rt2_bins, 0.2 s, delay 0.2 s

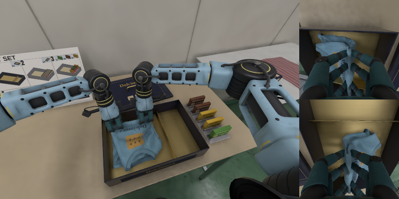R 441 -95 89, -19 9 -98, -98 0 20, 3, tips 18 -12 128, 19 8 127, -19 10 128, -19 -8 127. L 442 21 90, -20 -9 -98, 98 0 -20, 3, tips 19 10 128, 19 -9 127, -19 -8 128, -19 11 129. Base. Head -17 46. Camera 131 -24 554, 66 -21 -72, -30 -95 0

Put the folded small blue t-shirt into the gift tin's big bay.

0 131 128 126 128 126 128 255 128 128 128 128 128 128 128 128 128 128 128 128 130 128 125 128 126 128 255 128 128 128 128 128 128 128 128 128 128 128 128 128 128 128 128 128
